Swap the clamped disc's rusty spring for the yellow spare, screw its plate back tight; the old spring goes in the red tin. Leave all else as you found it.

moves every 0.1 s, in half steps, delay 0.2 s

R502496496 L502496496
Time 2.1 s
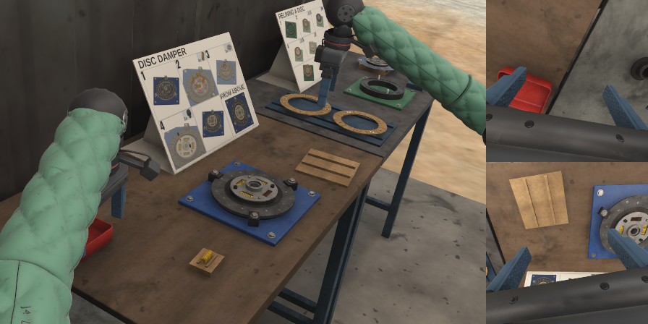C529 R567619560500600500467500406110e678619537 L455643434500600500467500405110e466602308

hold
R500496498
R498496498502500502500
R494496497504500502500 L500498498
R492498497504500502500
R488498497504500504500
R486498499506500505500
R484498498508502505500
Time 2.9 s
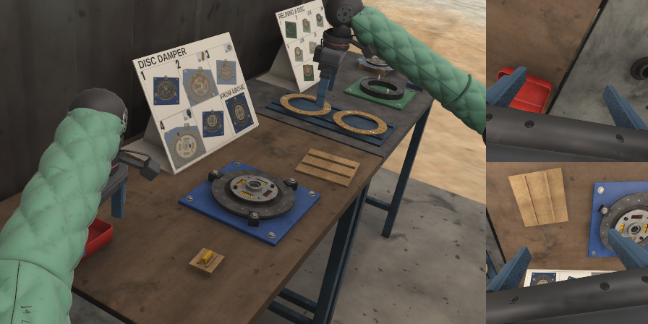C529 R565619560499600502467501406110e678618537 L455643434500600500467500405110e466602308

R482498498507502507500
R478500500509500507500
R476500500509500509500
R476498500509500509500
R474498502511500509500
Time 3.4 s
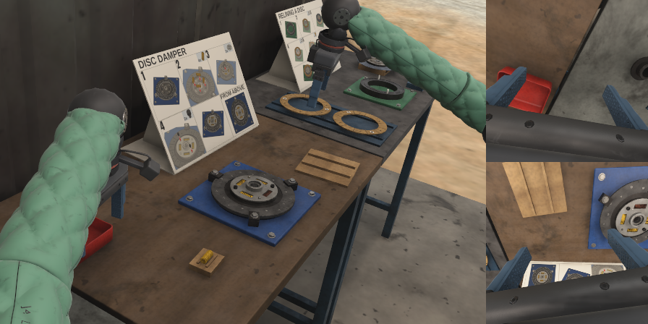C529 R559620560493599509466506406110e677616537 L455643434500600500467500405110e466602308

R470496501513500511500
R468496501513498511500
R466496501515498511500
R464494501515498513500
R464492499515498515500
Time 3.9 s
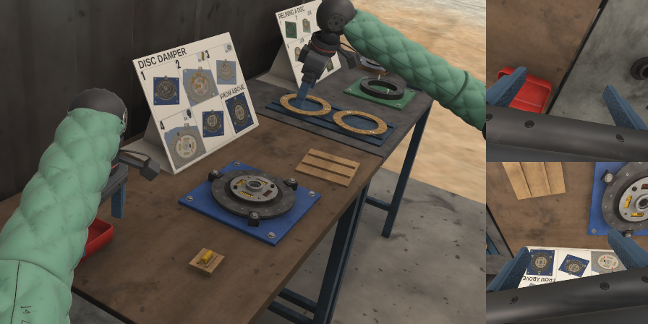C529 R551620562484597519466513407110e676614538 L455643434500600500467500405110e466602308

R466492501517498516500
R464492501517496516500
R462490500517494516500
R460486498518494518500
R460484496518494518500
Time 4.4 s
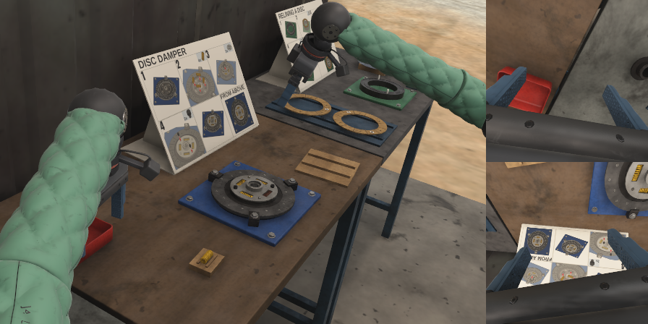C529 R541619562471590532466522409110e675612538 L455643434500600500467500405110e466602308

R462484494518492518500
R463482492520490518500
R463482490520490520500
R465480491520490520500
R467480487518488520500
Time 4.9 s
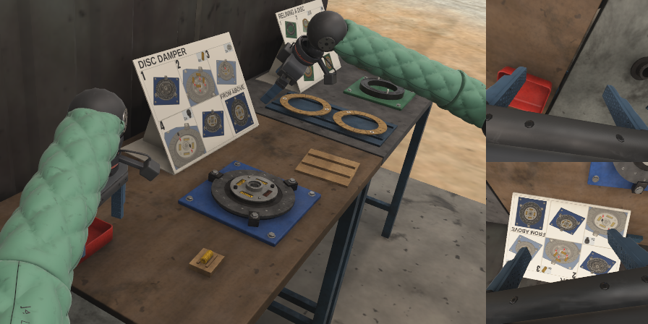C529 R530616562455577544468532411110e675612538 L455643434500600500467500405110e466602308

R469478483518486520500
R470476481520484520500e500504502
R468476479520482520500e500508500
R468476477520482520500
R470476477520482522500
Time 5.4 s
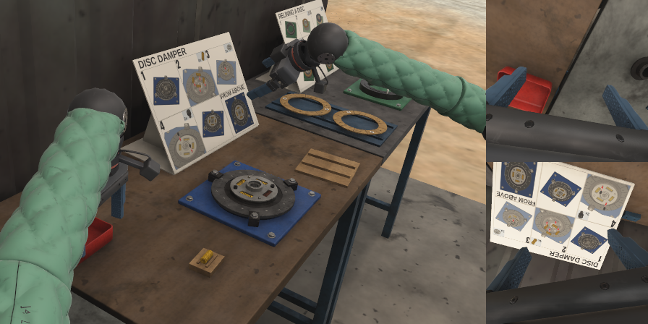C529 R521611559437559550472543414110e676615538 L455643434500600500467500405110e466602308

R472472479520480524500
R472474481522478524500
R469472483524478526500
R468470481525476529500
R468474479526472527500
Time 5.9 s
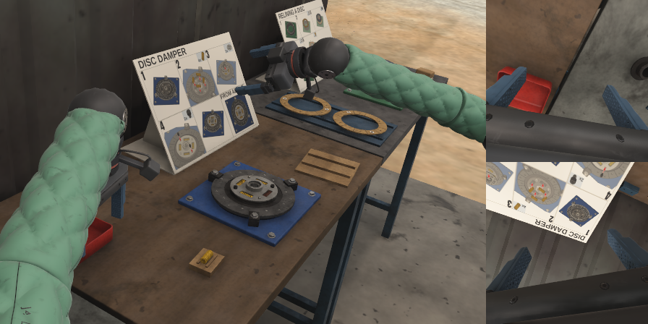C529 R512606554418535546478554419110e678622537 L455643434500600500467500405110e466602308

R466478473528468527500e488552499
R467482465530468525500
R461488446536460525500e478548502
R458500430540452524500
R467506425539452518500e497440506
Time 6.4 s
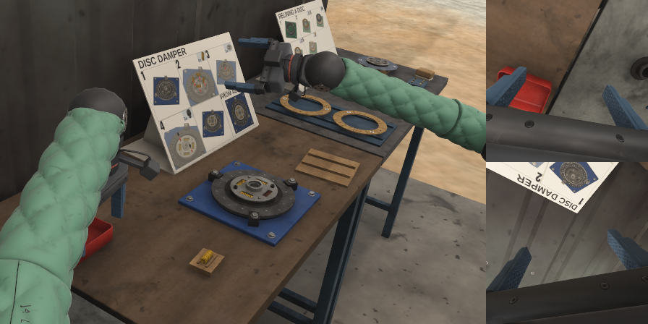C529 R505601550406512533482564426110e678628537 L455643434500600500467500405110e466601308

R479510424535456511500e499404508
R488516416536456505500e489414507
R492518413538454504500
R499512407542450504500e479446506 Le500506516
R503518404548446503500
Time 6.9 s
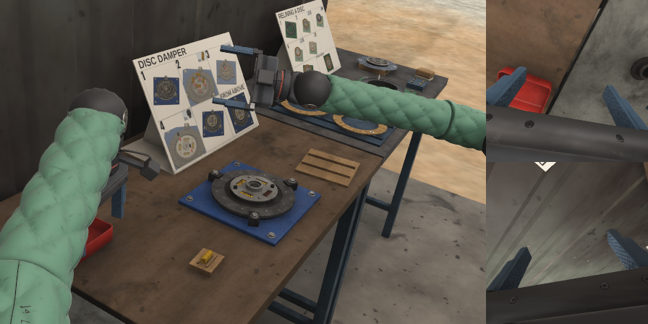C529 R497604533400496497498583444110e677621537 L455644434500600500467500405110e466601308

R512528413545446492500e480440504
R524516416552444485500
R537540411556444481500
R544548418556448479500
R542536440545462486500
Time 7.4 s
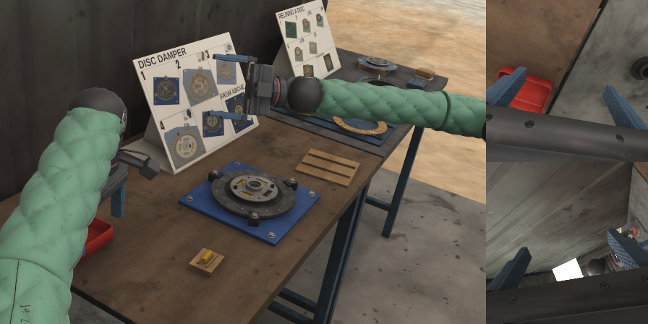C529 R496605516406495466506595471110e674610538 L455643434500600500467500405110e466601308

R536526455537470491500
R533528467533472491500
R535532473533474489500
R534532477533476489500
R536532481533476487500
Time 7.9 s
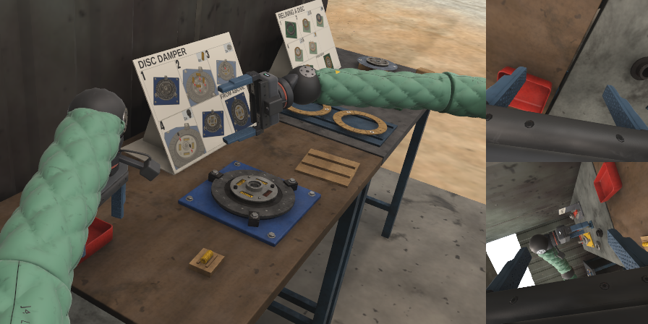C529 R504616503423524441520597513110e673596537 L455643434500600500467500405110e466602308

R535532489531478487500
R535534495531480487500
R534534501530482485500
R533530507530482485500
R533528511530484485500e486564519
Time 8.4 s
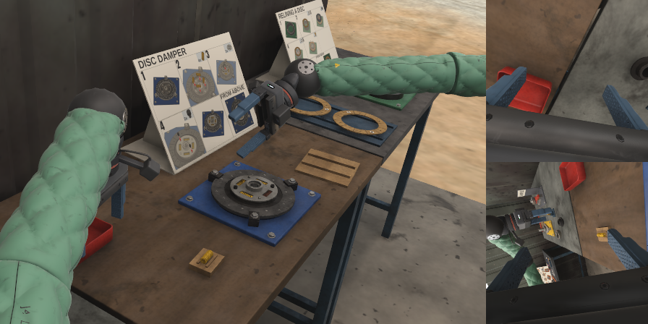C529 R512626500439550438525586545110e672580534 L455643434500600500467500405110e466602308

R533526515530486485500
R536530527528488483500
R536518523530488483500
R535516517528490485500 L501496492
R532514521526492484500
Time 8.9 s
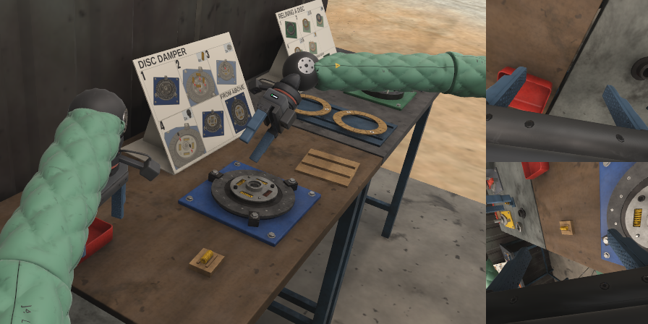C529 R520634506457573447529567569110e671581534 L455643435500600499467500406110e466602308

R531512529526492484500
R531512533524492484500
R529508531522494484500e489590529
R529506529522496484500
R533508537521498486500
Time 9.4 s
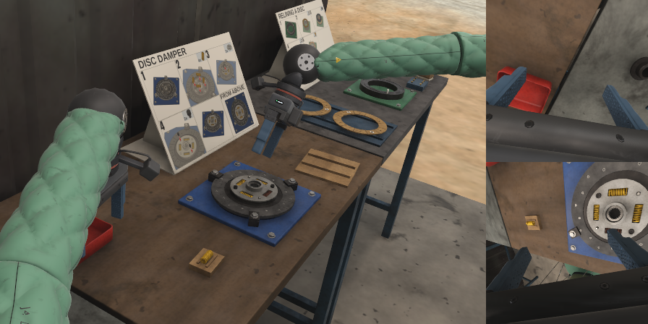C529 R528638513472588463530545584110e670577533 L455643434500600500467500405110e466602308

R529496531521498486500
R526492523519498486500
R526494521519498486500
R524494524517498488500
R522496524515498489500
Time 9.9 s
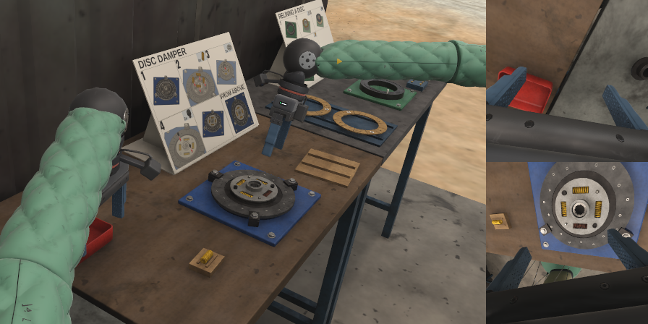C529 R534640520483596477533527591110e670579534 L455643434500600500467500405110e466602308

R520494522513500491500
R520492520511500491500
R518490518511500491500
R517492514511500493500
R515492511511500493500
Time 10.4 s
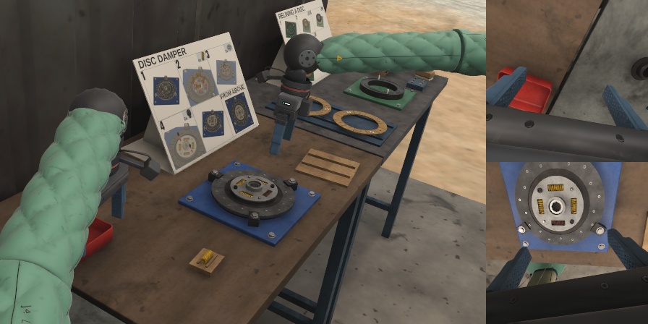C529 R540639527493599491533511594110e670570531 L455643434500600500467500405110e466602308

R513492511509500495500
R511492507507502495500
R510494505504502496500
R508494505504500496500
R506494503
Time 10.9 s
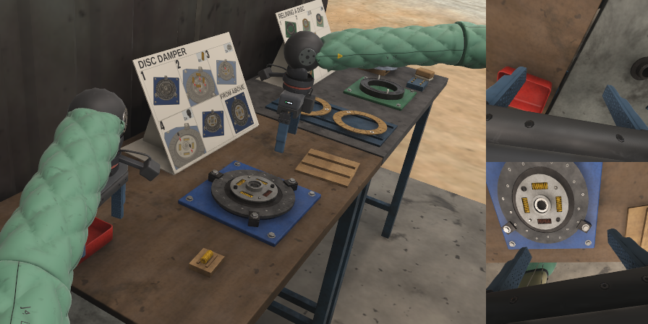C529 R542638531499600498535502594110e669565529 L455643434500600500467500405110e466602308

hold
hold
R504496498
hold
R502498496500512500460 L501496490
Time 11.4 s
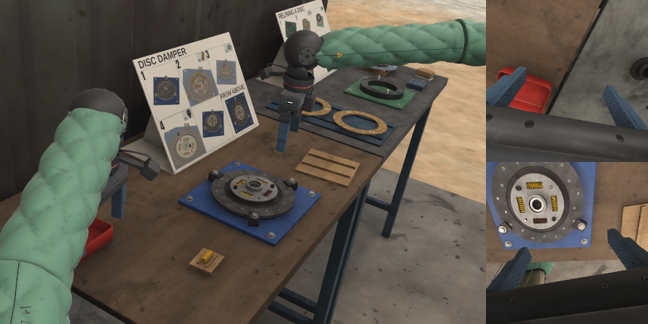C529 R543638532500600500534500594110e669565529 L455643434500600500467500405110e466602308

R499504492500540500460 L500492474
R495510487502570500460 L500490454
R492516483502592500460 L498486436
R490522481500602500460 L497486423
R488530483500604502460 L496484415e498502436
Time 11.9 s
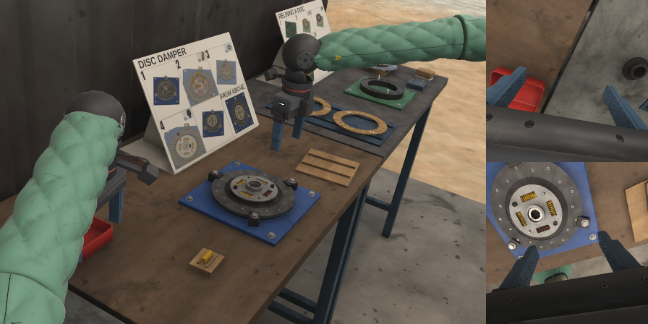C529 R542641530500600500573500569070e666557526 L455642425500600500467500405110e465602300

R487536485500606502460 L498484411e501500430
R493540487500608500474 L498482411e503500428
R497540490500608500500 L498482411e505502430
R499532494500606500500 L496482417e508498434
R500526496500602500500 L497486427
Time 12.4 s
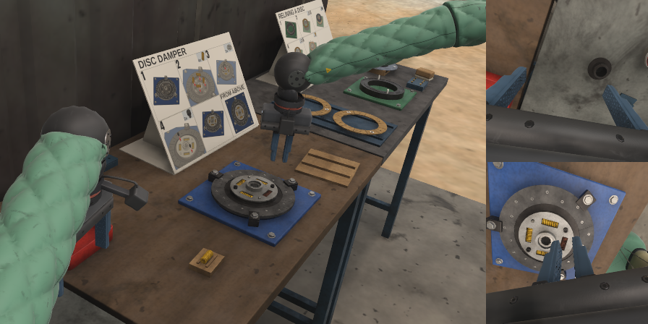C529 R539651527500600500597500477017e655543520 L454638403500600500467500406110e466601278

R500520496500590500500 L499486442
R500510498500568502500 L500488458
R502504498500534500500 L502496478
hold
hold
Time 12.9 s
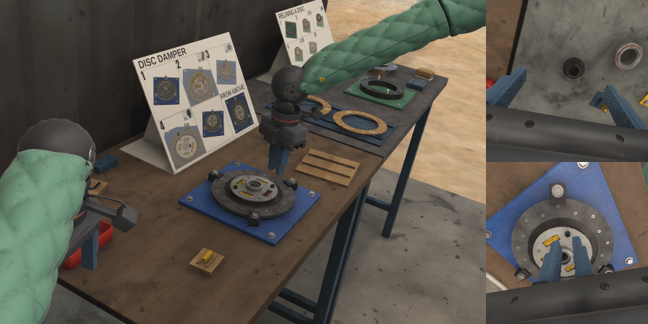C529 R539656526500600500560500420017e647534514 L453636389500600500467500405110e468601266

hold
L500496496
hold
R503494494 L501496494
R505492494 L503494494
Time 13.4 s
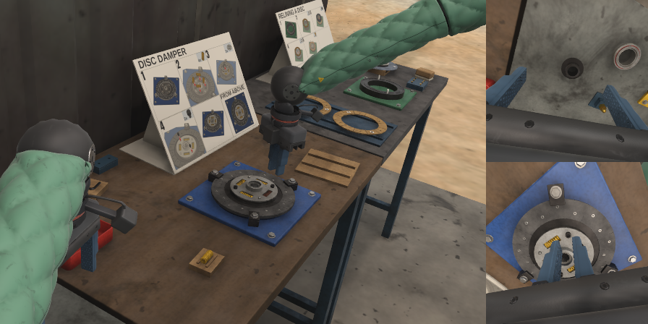C529 R539656526500600500560500420017e646534514 L453636389500600500467500405110e468601265

L503494494
R502494496
hold
hold
R500510498
R500524498502502502500
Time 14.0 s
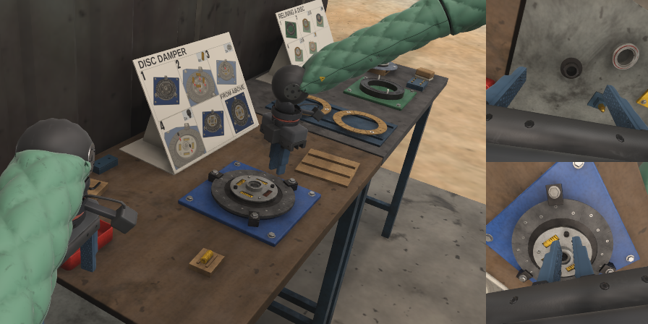C529 R539656526500600500560500420017e647533514 L453636389500600500467500405110e468600265

R498530496
R498530496
R500530496
R500526498500500500500
R500512498
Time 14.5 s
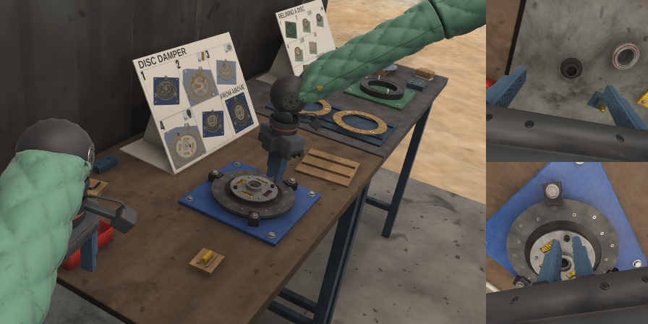C529 R538662526500600500559500419017e643535515 L453636389500600500467500405110e468600265

R502502498
hold
R502496498500500500483
R500496498
hold
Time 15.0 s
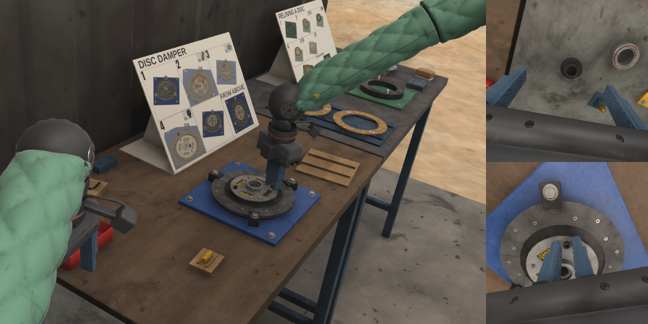C529 R538666526500600500559500419017e641536516 L453636389500600500467500405110e468600265

hold
hold
hold
R502496496500474500500
R502496496500430500500
R502496498500398500500
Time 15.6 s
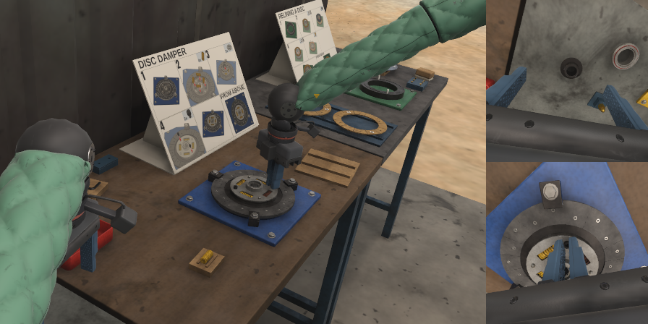C529 R538666526500600500561500420008e642537517 L453636389500600500467500405110e468600265

R502496498500388500500
R502496498500388502500
R502496496500386502500
R502496496500388500500
R502496496500388500500
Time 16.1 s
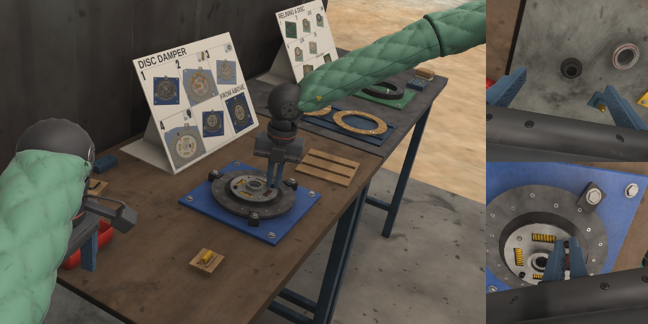C529 R538666526500600500600500492008e650549524 L453635389500600500467500405110e468600265

R502496496500388500500
R502496496500388500500
R502496498500388500500
R502496498500390500500
R502496498500388500500
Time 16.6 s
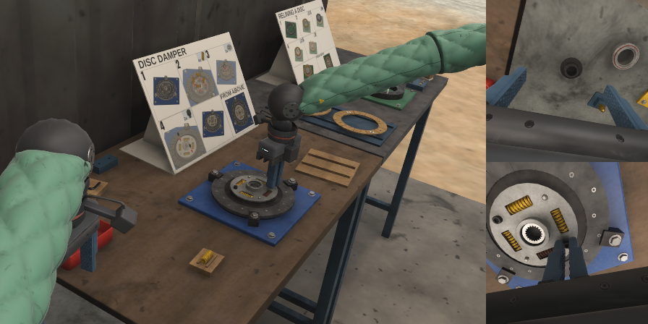C529 R538666526500600500557500582008e656563530 L453636389500600500467500405110e468600265

R502496498500386500500
R502496498500388500500
R502496498500388500500
R502496498500384500500
R502496498500388500500
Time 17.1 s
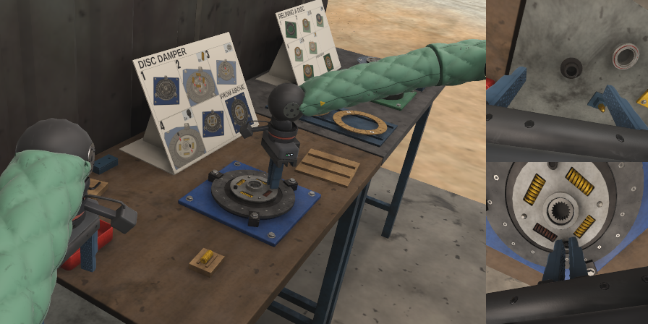C529 R538666526500600500449500586008e660575535 L453636389500600500467500405110e468600265

R502496498502388500500
R502494498502388500500
R502494498500386500500
R502494498500386500500
R502494498500386500500
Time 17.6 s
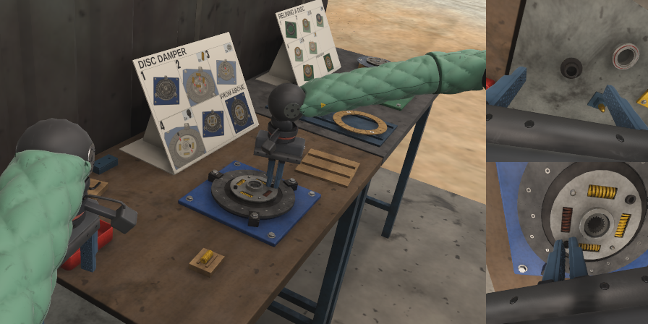C529 R538666526500600500400500500008e662582536 L453636389500600500467500405110e468600265

R502494498500386500500
R502494498500412500510e485504505
R502494498502454500500
hold
hold
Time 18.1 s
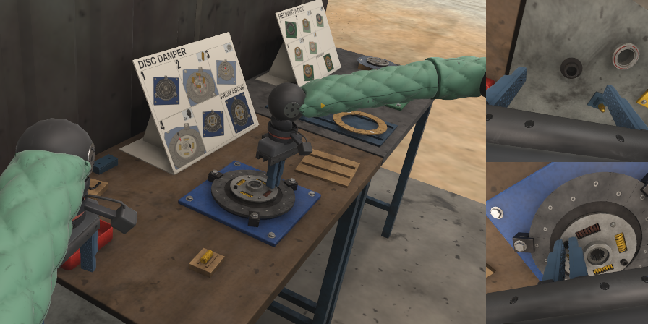C529 R538666526500600500439500421018e662586537 L453635389500600500467500405110e468600265

R502496496500526500500
R502498498500568500500
R502496498500598502500
R504496498500606502500e482478496
R504496496500608500500
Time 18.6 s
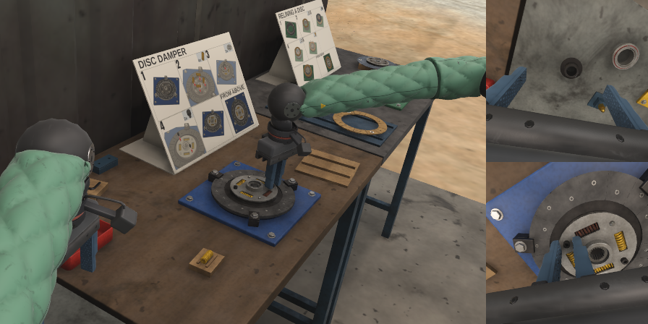C529 R538666526500600501418500443018e662583537 L453636389500600500467500405110e468600265

R502496498500608500500
R502496498500608500500e480474496
R502496498500608502500
R504496498500610502500
R504496498500608500500
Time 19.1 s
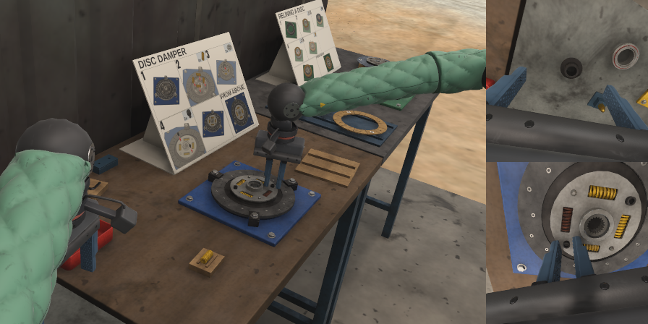C529 R538666526500600500408500539018e661579536 L453636389500600500467500405110e468600265

R502496496500608500500
R502496496500608500500
R502496496500610502500
R502496498500612500500
R502494498500612500500
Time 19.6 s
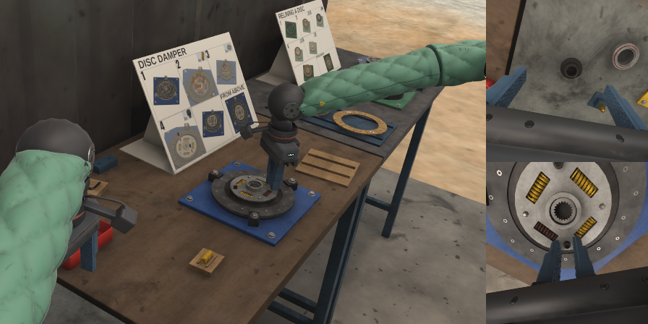C529 R538666525500600500473500596018e659572534 L453636389500600500467500405110e468600265

R502496498500608500500e471466491
R502496498502606500500
R502496498500606500500
R502496496500610502500
R502496498500610502500
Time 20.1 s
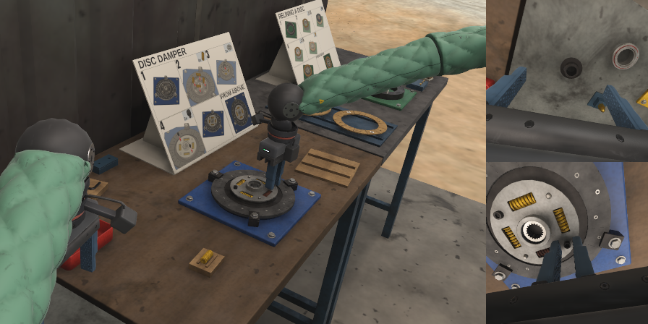C529 R538666526500600500567500574018e656563531 L453636389500600500467500405110e468600265

R502496498500610500500
R502496498500610500500
R502496496500610500500
R502496496500608500500
R502494498500610500500
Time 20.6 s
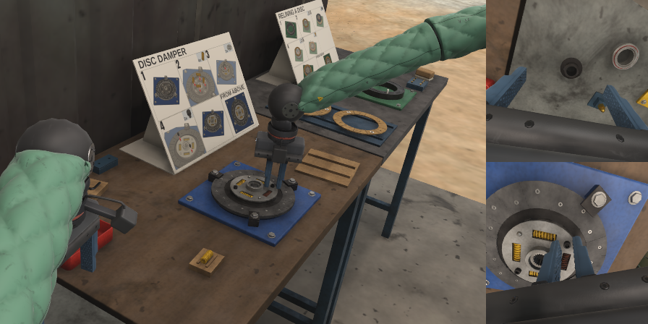C529 R538666526500600500598500482018e650549524 L453636389500600500467500405110e468600265

R502496498500608500500
R502496498500584500500e452468477
R500494498500542500500
R502496500
hold
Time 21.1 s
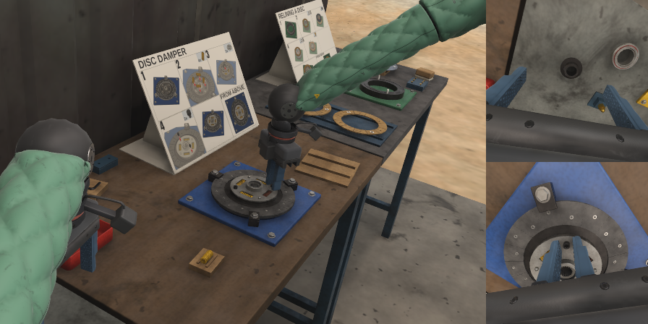C529 R538666525500600500540500408018e640534515 L453636389500600500467500405110e468600265

hold
hold
R500496496500500500482
R502496496
hold
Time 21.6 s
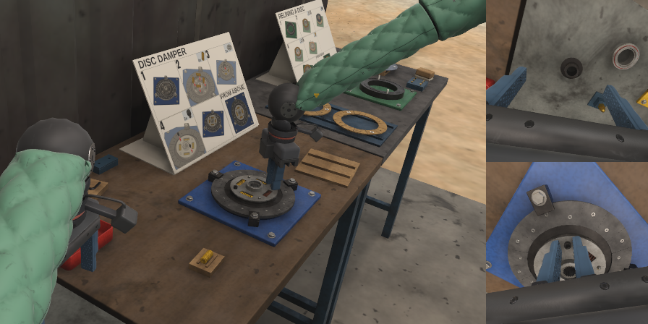C529 R538666526500600500539500408018e640534515 L453636389500600500467500405110e468600265

hold
R502496498500492500500
R502496496500452500500
R502496496502412500500
R502496496500392500500
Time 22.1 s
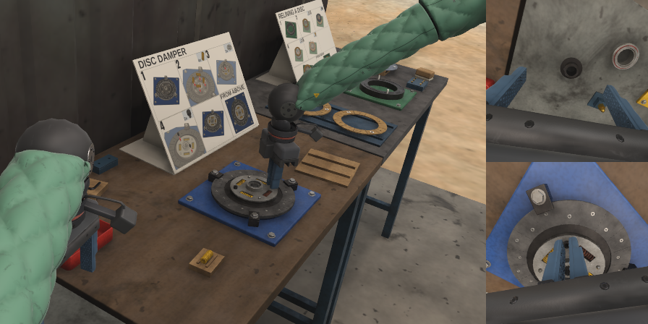C529 R538666526500600500544500410008e642537517 L453636389500600500467500405110e468600265

R502496496500386500500
R502496496500388500500
R502496496500386500500
R502496498500386500500
R502496498500386500500
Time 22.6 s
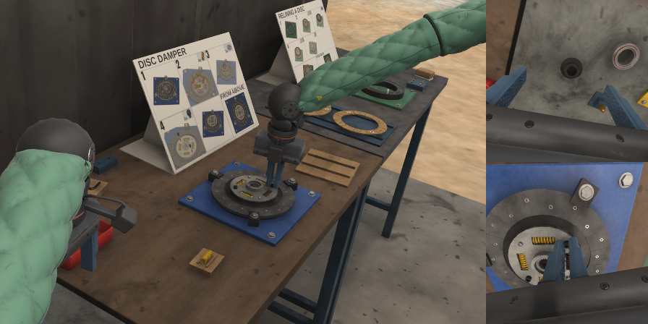C529 R538666526500600500599500488008e651552526 L453635389500600500467500405110e468600265

R502496498500386500500
R500496496500388500500
R500496496500386500500
R500496496500386500500
R502496498500388500500
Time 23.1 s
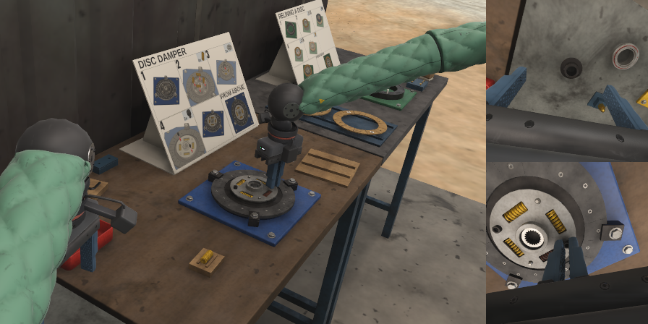C529 R538666526500600501559499580008e657565531 L453635389500600500467500405110e468600265

R502496498500388500500
R502496496500388500500
R500496496498388500500
R500496496498388500500e491530511
R502496496500386500500
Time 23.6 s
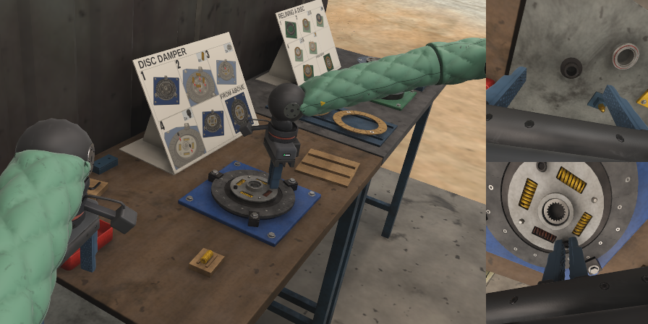C529 R538666526500600501461499592008e660574534 L453636389500600500467500405110e468600265

R502496496500386500500
R502496496500388500500
R502496496500388500500
R502496496500386500500
R502496496500386500500e485510505
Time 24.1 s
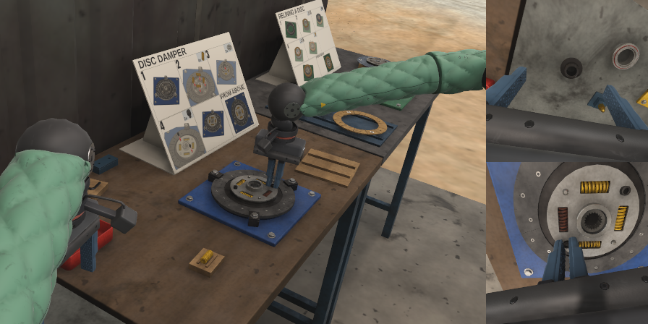C529 R538666526500600501401500513008e662582536 L453636389500600500467500405110e468600265

R502496496500386498500
R502496496500388498500
R502496496500394500510e486504503
R502496496500432500509
R502496496500476500500
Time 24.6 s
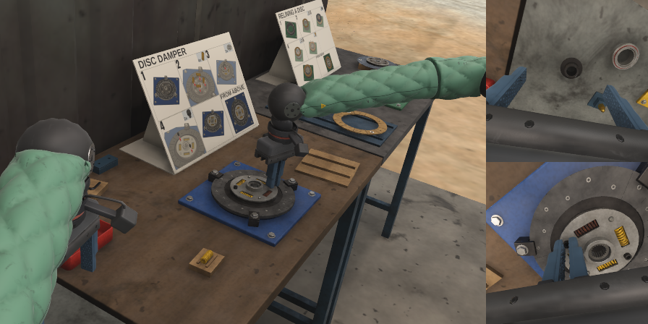C529 R538666526500600501439500421008e663586537 L453636389500600500467500405110e468600265

hold
R502496498500508500500
R502496498500546500500
R504496498500588500500
R504496498500610500500e482480498
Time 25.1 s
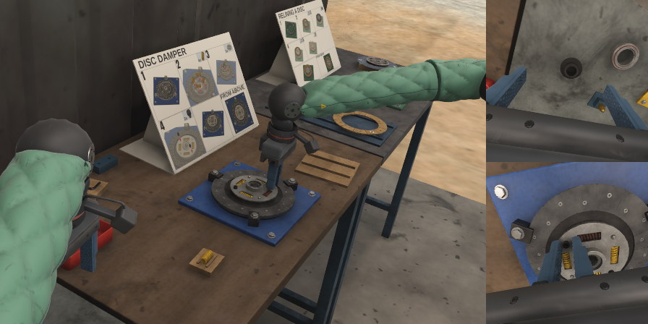C529 R538666525500600501451500413017e662586537 L453636389500600500467500405110e468600265

R502496498500612502500
R502496498500614502500
R502494496500612500500
R502496496500610500500
R502496498500614502500
